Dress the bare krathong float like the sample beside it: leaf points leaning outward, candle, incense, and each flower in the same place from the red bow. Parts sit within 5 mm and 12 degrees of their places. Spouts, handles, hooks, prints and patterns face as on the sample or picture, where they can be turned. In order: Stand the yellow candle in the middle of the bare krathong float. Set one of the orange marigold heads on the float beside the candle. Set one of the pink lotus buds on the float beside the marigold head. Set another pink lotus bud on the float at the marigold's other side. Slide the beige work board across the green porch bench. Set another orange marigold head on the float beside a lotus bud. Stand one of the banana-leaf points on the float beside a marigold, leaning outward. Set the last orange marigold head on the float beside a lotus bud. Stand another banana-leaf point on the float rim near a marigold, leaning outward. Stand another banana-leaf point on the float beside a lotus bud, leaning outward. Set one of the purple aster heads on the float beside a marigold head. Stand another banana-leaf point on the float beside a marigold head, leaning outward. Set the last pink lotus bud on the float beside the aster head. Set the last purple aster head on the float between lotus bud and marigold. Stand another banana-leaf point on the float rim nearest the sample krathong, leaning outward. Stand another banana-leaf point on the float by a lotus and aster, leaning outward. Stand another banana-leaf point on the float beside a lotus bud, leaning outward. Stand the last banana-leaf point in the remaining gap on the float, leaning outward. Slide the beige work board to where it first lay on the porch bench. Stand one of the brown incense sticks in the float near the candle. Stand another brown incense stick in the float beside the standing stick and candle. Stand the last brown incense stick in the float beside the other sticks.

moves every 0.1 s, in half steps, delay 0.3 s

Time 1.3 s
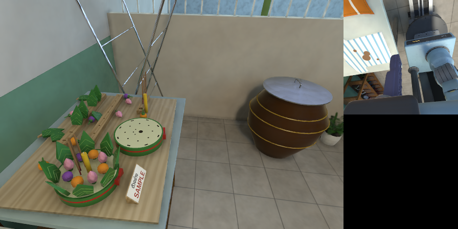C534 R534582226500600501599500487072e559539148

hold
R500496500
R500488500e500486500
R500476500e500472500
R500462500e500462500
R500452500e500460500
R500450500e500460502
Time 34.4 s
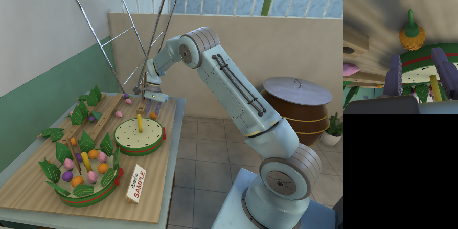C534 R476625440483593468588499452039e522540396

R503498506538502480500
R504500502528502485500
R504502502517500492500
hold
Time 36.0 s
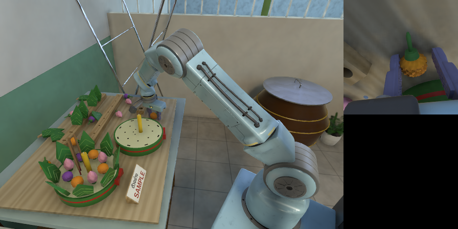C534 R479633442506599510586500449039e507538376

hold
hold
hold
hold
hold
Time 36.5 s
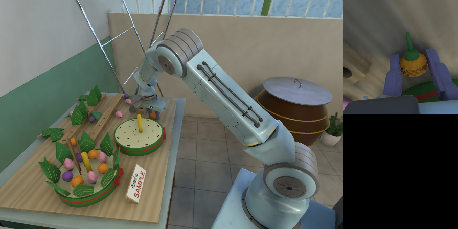C534 R479633442506599510586500449030e508538376

R500500500500500500492
hold
hold
hold
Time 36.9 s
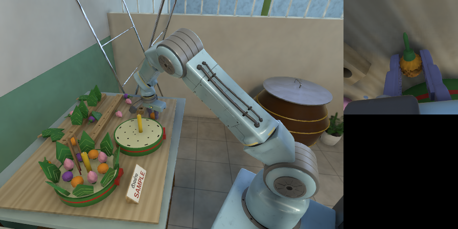C534 R479633442506599510586500449024e508538376

hold
R500500500500500500506
hold
hold
R500480500
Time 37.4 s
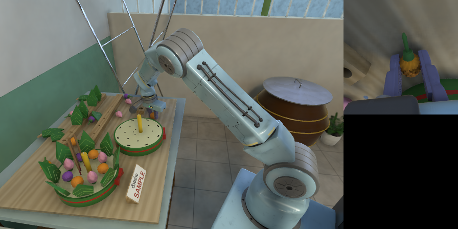C534 R479633442506599510586500449023e508538376

R500462500500502502500
R499458494497506514500
R497466490493514525500
R498468482492520535500
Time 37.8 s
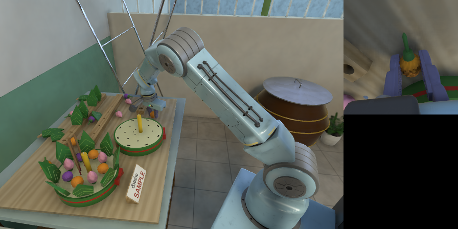C534 R479630442506599510586500449023e508537376

R497470474490522541500
R499472468486522545500
R499476466483524547500
R500478464482522544500
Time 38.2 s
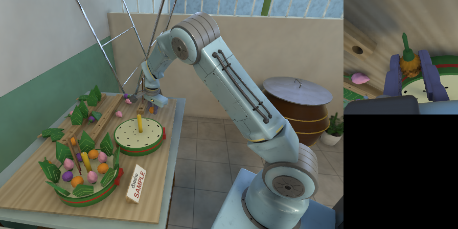C534 R478622439486599506578515439023e516529375

R500478462480520544500
R502480460478520544500
R502480460478520544500
R502482460476518544500
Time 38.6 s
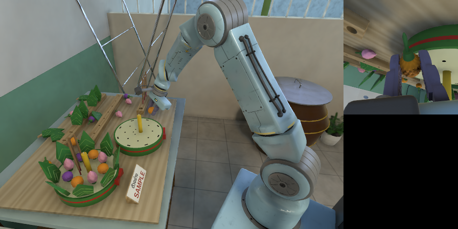C534 R478617431454589500558530424023e531519378

R504482460474516544500
R502484462472514543500
R502484462470512541500
R506486460470510541500
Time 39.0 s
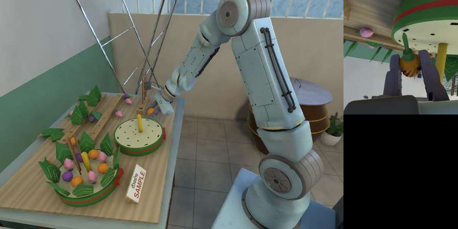C534 R479613422427569494536530412023e544515383

R506488460470508541500
R506496464468508541500
R505506468470506539500
R504516478477502530500
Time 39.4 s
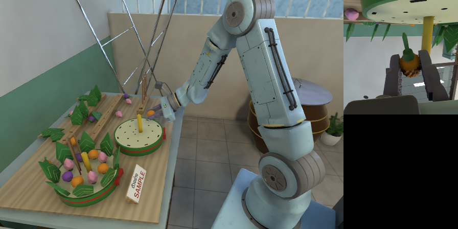C534 R479610414409541489519518404023e550516388

R503522488486500519500
R500516496493500509500
hold
R500500498
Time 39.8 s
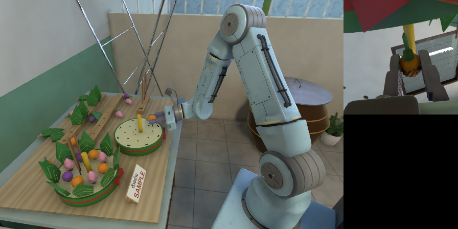C534 R480612408402515487513503401023e552525401

hold
hold
R500502496502500496500
R501504492505500494500
R499506492
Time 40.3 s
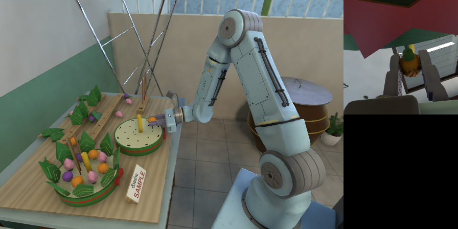C534 R480613408402512487513501401023e551529404

R500508498
R500510500
R498510500
R498510500
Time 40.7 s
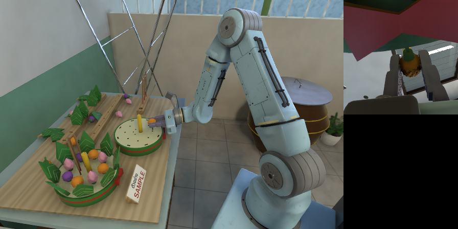C534 R480614406402515487513503401023e551528403

R500510500
hold
hold
hold
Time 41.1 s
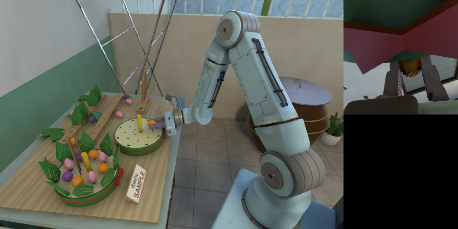C534 R480616406402514488513503401023e550529405

hold
hold
R500508500
R500512500
R500514500
R500514500500500498505
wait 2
